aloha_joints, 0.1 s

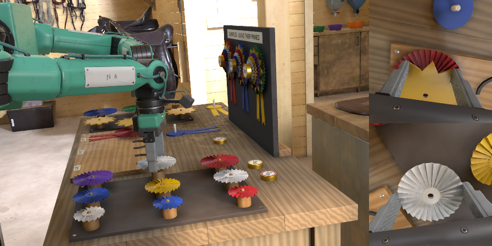R joints 64 77 -75 115 80 -83 55, 475 -424 941, 0 0 -100, -27 -96 0, 92. L joints 77 24 -89 109 -103 89 -95, 490 23 946, 0 0 -100, 0 -100 0, 63. Torso joints 687. Base. Camera 401 -1429 1281, 14 96 -24, 98 -17 -8
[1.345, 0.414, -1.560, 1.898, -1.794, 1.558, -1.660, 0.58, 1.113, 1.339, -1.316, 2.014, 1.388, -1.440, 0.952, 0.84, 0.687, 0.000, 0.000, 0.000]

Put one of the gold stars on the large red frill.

[1.343, 0.411, -1.562, 1.899, -1.797, 1.556, -1.657, 0.52, 1.113, 1.339, -1.316, 2.014, 1.388, -1.440, 0.952, 0.79, 0.687, 0.000, 0.000, 0.000]
